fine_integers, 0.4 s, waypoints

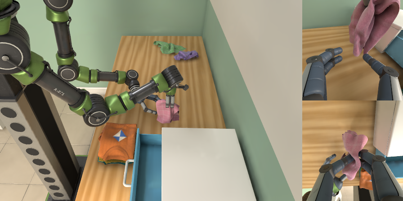R 560 75 963, 0 0 -100, 0 -100 0, 0, tips 0 -4 141, 12 8 145, -12 7 145. L 499 135 872, 82 -40 -41, -44 -90 0, 50, tips 0 34 145, 12 -33 146, -12 -33 146. Base. Camera 505 -779 1765, -3 74 -67, 100 3 -1
56017,7470,96273,31397,26,25,0,0,-423,14123,1152,778,14517,-1152,729,14484,49868,13476,87209,23860,-5487,15469,4953,0,3391,14518,1151,-3266,14646,-1152,-3277,14648,0,0,0

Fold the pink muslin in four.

55992,7476,96283,31396,28,25,0,0,849,13459,1152,-672,13820,-1152,-659,13811,52648,11970,87511,23863,-5482,15471,4948,0,3430,14503,1152,-3254,14676,-1151,-3265,14679,1,-3,0
